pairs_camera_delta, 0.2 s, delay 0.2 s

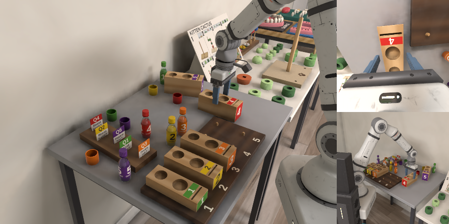R 200 -60 1140, -1 84 55, -58 44 -68, 76. Base. Camera 1417, 1 -84 -54

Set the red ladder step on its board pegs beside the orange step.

position x=+0 y=+16 z=+9
